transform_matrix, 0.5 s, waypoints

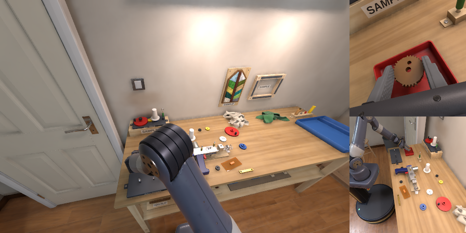R 465 410 879, 76 10 -64, 13 -99 0, 48. Base. Camera 27 167 1501, 80 11 -59, 14 -99 0
matrix: 0.638 0.130 0.759 0.465 0.081 -0.991 0.102 0.410 0.766 -0.004 -0.643 0.879; gripper: 0.048
base: 0.000 0.000 0.000

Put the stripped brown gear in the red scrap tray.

matrix: 0.638 0.130 0.759 0.471 0.081 -0.991 0.102 0.412 0.765 -0.004 -0.644 0.843; gripper: 0.038
